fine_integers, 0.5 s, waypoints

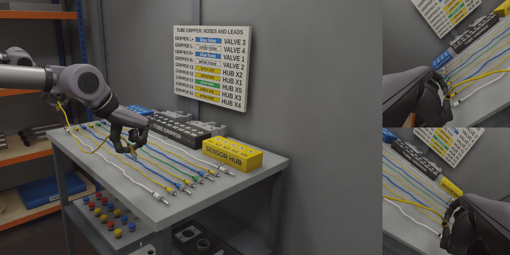R 316 -283 998, 3 -5 -100, 100 -5 3, 2, tips 15 33 108, 22 56 110, 5 45 63, -12 43 56, -28 40 51. L 317 284 998, 3 5 -100, -100 -4 -3, 2, tips 15 -33 108, 22 -56 110, 5 -45 63, -12 -43 56, -28 -40 51. Base. Camera -40 -926 1309, 62 72 -32, 76 -65 1
31613,-28289,99841,22413,21254,-177,203,1454,3343,10788,2166,5590,10975,500,4501,6254,-1176,4267,5570,-2774,4012,5061,31745,28384,99815,-22300,21393,188,185,1505,-3333,10836,2161,-5564,11040,500,-4472,6290,-1181,-4324,5553,-2772,-4002,5074,0,0,0

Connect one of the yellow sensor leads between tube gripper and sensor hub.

34689,-21632,107721,23099,27087,4048,0,1777,4646,10180,2066,4284,10132,500,4473,6303,-1161,4236,5604,-2753,4020,5055,34773,21748,107806,-23009,27172,-4172,0,1804,-4712,10221,2066,-4195,10169,500,-4473,6281,-1162,-4333,5555,-2734,-3935,5124,6,-12,0
